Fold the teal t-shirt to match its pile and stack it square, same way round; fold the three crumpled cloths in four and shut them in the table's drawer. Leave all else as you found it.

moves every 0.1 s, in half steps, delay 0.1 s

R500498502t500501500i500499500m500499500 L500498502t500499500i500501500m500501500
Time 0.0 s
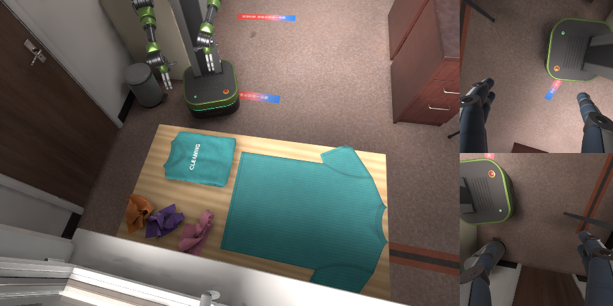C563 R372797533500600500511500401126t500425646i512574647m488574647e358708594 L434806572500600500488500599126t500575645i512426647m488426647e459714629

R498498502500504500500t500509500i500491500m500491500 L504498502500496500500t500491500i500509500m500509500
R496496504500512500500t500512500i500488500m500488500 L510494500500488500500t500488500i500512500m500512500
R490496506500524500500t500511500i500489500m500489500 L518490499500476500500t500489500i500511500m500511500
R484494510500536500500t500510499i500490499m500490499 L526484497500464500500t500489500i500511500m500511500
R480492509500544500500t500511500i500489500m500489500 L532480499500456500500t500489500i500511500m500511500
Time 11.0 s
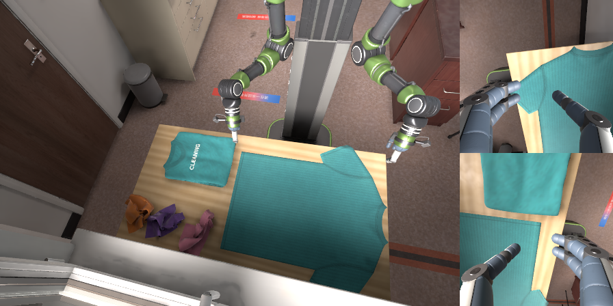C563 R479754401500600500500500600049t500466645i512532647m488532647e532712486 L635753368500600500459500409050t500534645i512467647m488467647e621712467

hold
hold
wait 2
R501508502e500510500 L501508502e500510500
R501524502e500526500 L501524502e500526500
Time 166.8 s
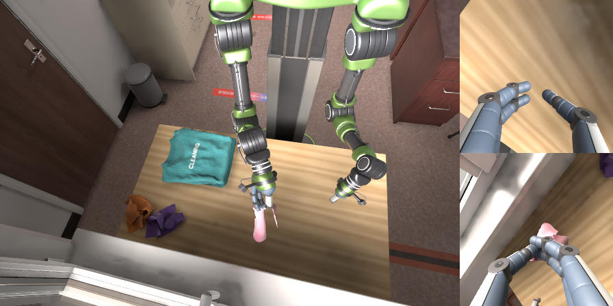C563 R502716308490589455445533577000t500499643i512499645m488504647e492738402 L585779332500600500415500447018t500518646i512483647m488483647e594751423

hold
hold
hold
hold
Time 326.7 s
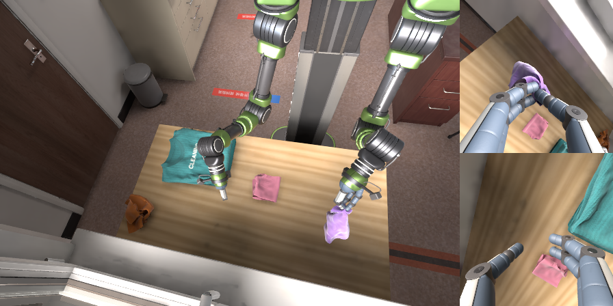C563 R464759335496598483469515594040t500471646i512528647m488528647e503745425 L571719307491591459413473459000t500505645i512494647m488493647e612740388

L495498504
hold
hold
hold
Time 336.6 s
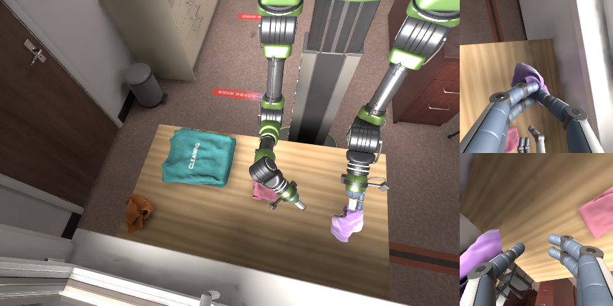C563 R536757322533594490435530570036t500473646i512526647m488526646e520744417 L578719306516591461452473417000t500505645i512494647m488493647e608739389

R517492526470480518500 L498498492
R518492524470480518500 L498498492
R523492520470480518500 L498500492
R528494516472480519500 L499500490
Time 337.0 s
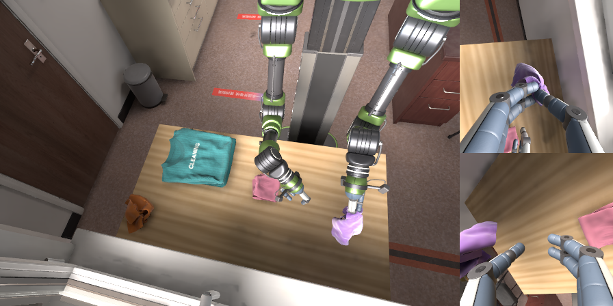C563 R538756325525594477424534556036t500473646i512526647m488526646e522747424 L577719305516591461452473417000t500505645i512494647m488493647e608738388

R531494513471480520500 L499500490
R533496513470482518500 L499498490
R533496513470482518500 L499498490
R533496513470480518500 L497496490
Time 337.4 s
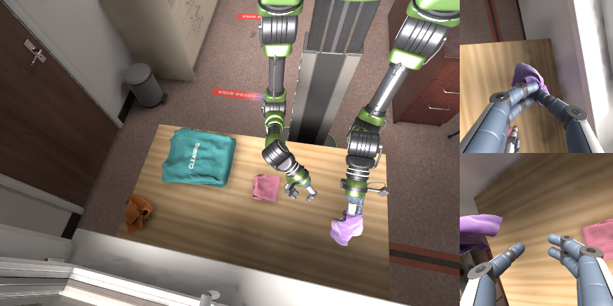C563 R543756327518591464415533541036t500473646i512526647m488526646e524749431 L577719303516591461452473417000t500505645i512494647m488493647e608738387

R533496513470480518500 L497498490
R531496513470480518500 L497498490
R531496513470482518500 L499500490
R531496513470480518500 L499498490
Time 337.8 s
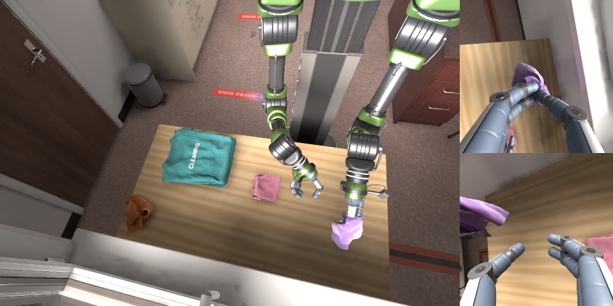C563 R548755328514586450408530526036t500473646i512526647m488526646e525750438 L576719301516591461452473417000t500505645i512494647m488493647e607737386

R533496511470480518500 L499498490
R533496511470480518500 L499498490
R533496511470482518500 L497498490
R535498510472482517500 L498498492
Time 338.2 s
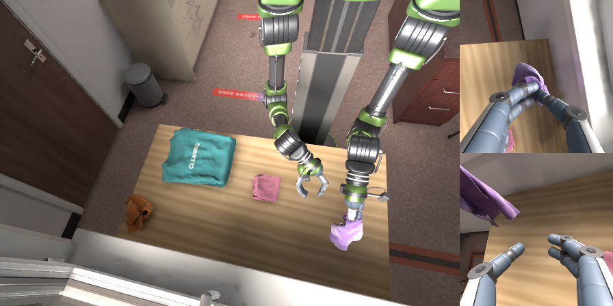C563 R554754330511577437403523511036t500473646i512526647m488526646e526750445 L576719299516591461452473417000t500505645i512494647m488493647e607736385

R544500501472482517500 L498498494
R557504487474482517500
R568508475473482515500
R573510467475482514500
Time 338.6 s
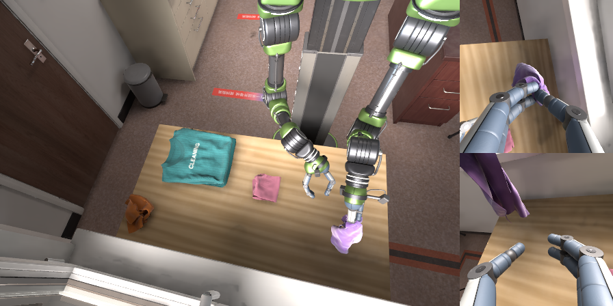C563 R561754329511567427401514498036t500473646i512526647m488526646e526751449 L575719297516591461452473417000t500505645i512494647m488493647e606736384

R577512464475484514500
R575510464475484514500
R564510472479486513500
R550506478484490509500
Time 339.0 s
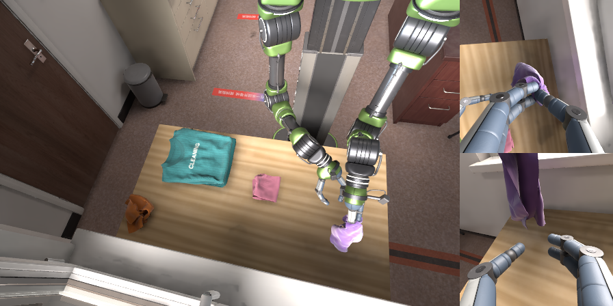C563 R573756322513557419401504487036t500473646i512526647m488526646e527750446 L575719297516591461452473417000t500505645i512494647m488493647e606736384

R530504489491494505500
R515502495
R504498501498498501500
hold
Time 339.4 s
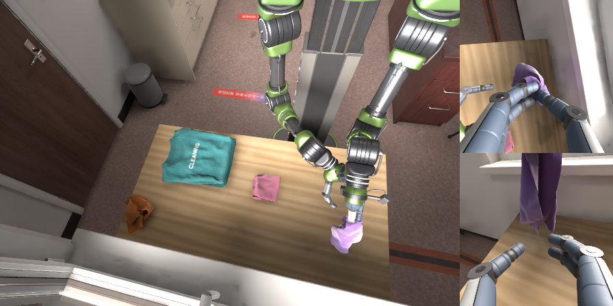C563 R578757320514553417401500484036t500473646i512526647m488526646e528750443 L576719297516591461452473417000t500505645i512494647m488493647e606736384

R501498502
hold
hold
hold
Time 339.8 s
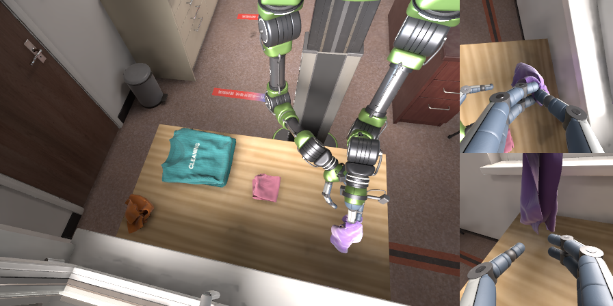C563 R578757320514553416401500483036t500473646i512526647m488526646e528750443 L576719297516591461452473417000t500505645i512494647m488493647e606736384

L499498503
hold
hold
R502500499497498503500t500502499i500498499m500499500
R502502493494496506500t500507498i500495499m500496499
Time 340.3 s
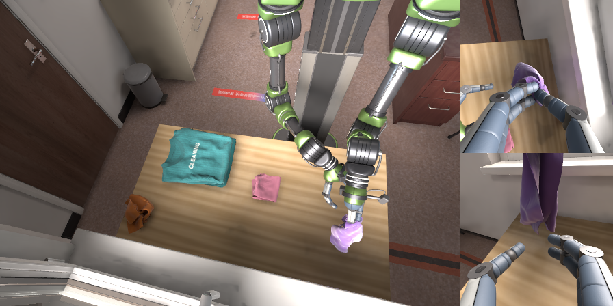C563 R578757320514553417401500483036t500473646i512526647m488526646e528750443 L575719297516591461452473417000t500505645i512494647m488493647e606736384

R502506487488494510500t500503500i500498500m500499500
R502508480485492513500t500506498i500495499m500495499
R502510479482490516500t500498501i500501501m500500501
R503510476481490519500
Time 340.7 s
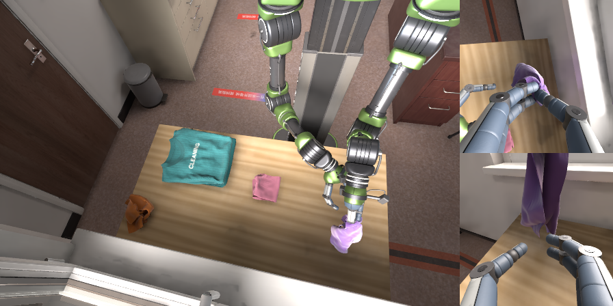C563 R579758318514550414402495481028t500478645i512523646m488523646e528750442 L575719297516591461452473417000t500505645i512494647m488493647e606736384

R503510476483490518500m500502501
R503510476486492515500
R504510474
R504512472
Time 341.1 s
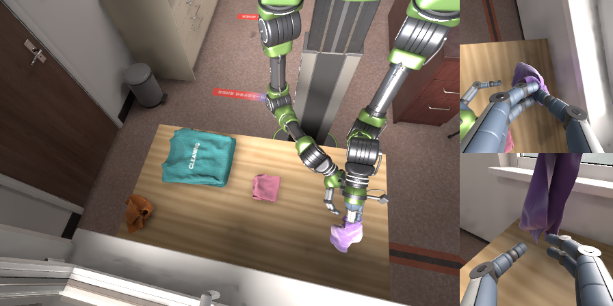C563 R579759313515542411404483476031t500476645i512524647m488524647e529750440 L575719297516591461452473417000t500505645i512494647m488493647e606736384

R506512471498498501500
R506514471
R506512471
R506512471
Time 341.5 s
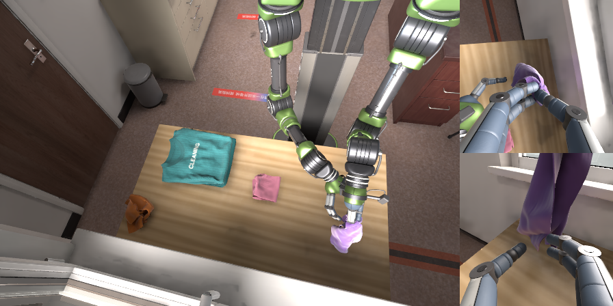C563 R580762308515541410405481475031t500475645i512524647m488524647e530749436 L575719297516591461452473417000t500505645i512494647m488493647e606736384

R505512475
R504508480
hold
hold
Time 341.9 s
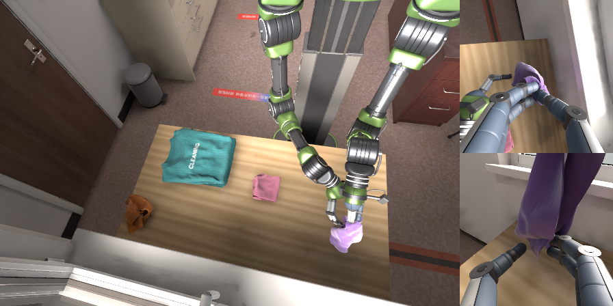C563 R581764304516541410405481475031t500475645i512524647m488524647e531749432 L575719297516591461452473417000t500505645i512494647m488493647e606736384

hold
hold
hold
hold
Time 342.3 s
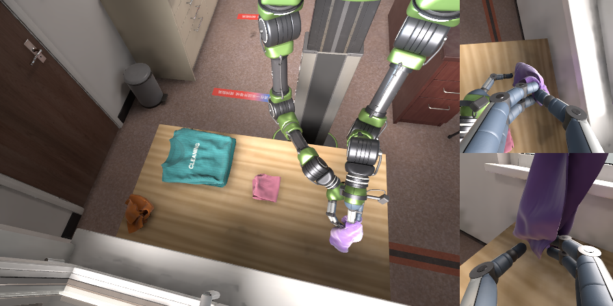C563 R581764303516541410405481475031t500475645i512524647m488524647e531748431 L575719297516591461452473417000t500505645i512494647m488493647e606736384

hold
Rt500502500i500497500m500497500
Rt500505500i500494500m500495500
Rm500495500
Rt500505500i500494500m500495500
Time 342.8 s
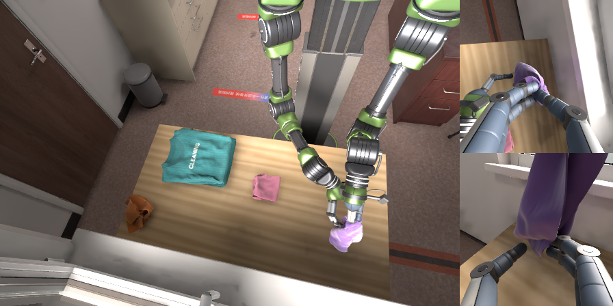C563 R581764303516541410405481475027t500477645i512522647m488522647e531748431 L575719297516591461452473417000t500505645i512494647m488493647e606736384

Rt500505500i500494500m500495500
Rt500505500i500494500m500495500
Rt500505500i500494500m500495500
Rt500505500i500494500m500494500
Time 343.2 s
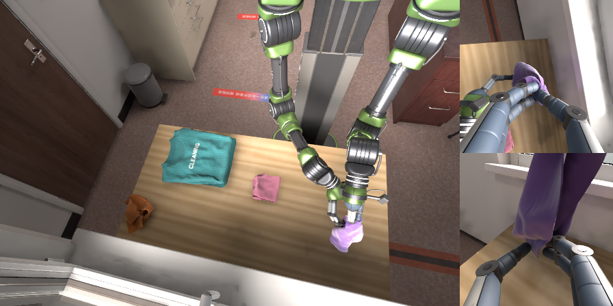C563 R581764303516541410405481475014t500484645i512515647m488516647e531748431 L575719297516591461452473417000t500505645i512494647m488493647e606736384

Rt500505500i500494500m500494500
Rt500505500i500494500m500494500
Rt500505500i500494500m500494500
Rt500505500i500494500m500494500
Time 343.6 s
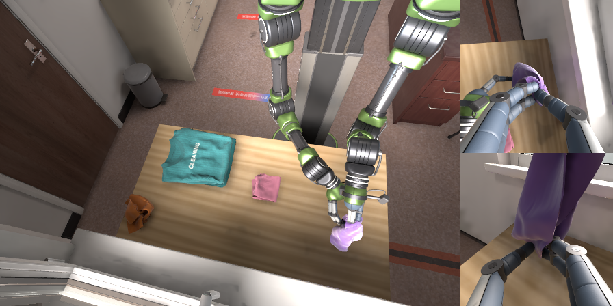C563 R581764303516541410405481475002t500489645i512508647m488509647e531748431 L575719297516591461452473417000t500505645i512494647m488493647e606736384

Rt500505500i500494499m500494499
Rt500505500m500494500
Rm500495499
Rt500508496i500492496m500493497
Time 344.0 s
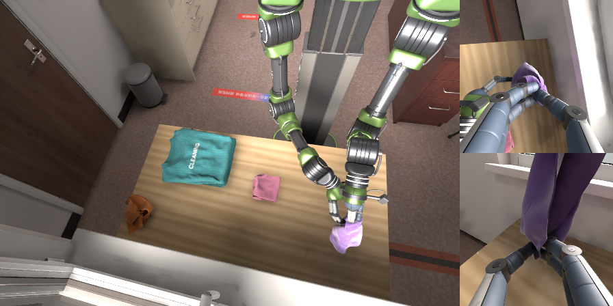C563 R581764303516541410405481475000t500492647i512505648m488505648e531748431 L575719297516591461452473417000t500505645i512494647m488493647e606736384

Rt500515492i500486494m500488494
Rt500520489i500482492m500484492
Ri500482492
hold
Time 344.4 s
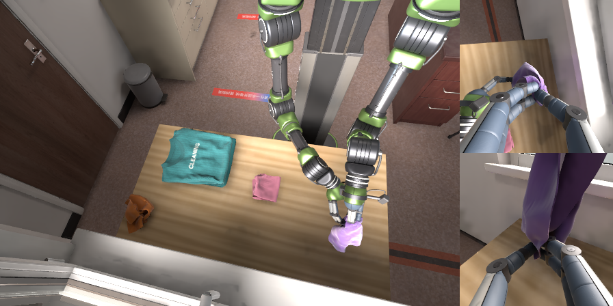C563 R581764303516541410405481475000t500494646i512503648m488503647e531748431 L575719297516591461452473417000t500505645i512494647m488493647e606736384

hold
hold
hold
hold
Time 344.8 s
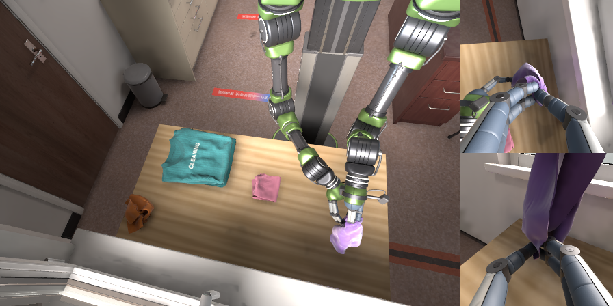C563 R581764303516541410405481475000t500494646i512503648m488503647e531748431 L575719297516591461452473417000t500505645i512494647m488493647e606736384

hold
hold
hold
hold
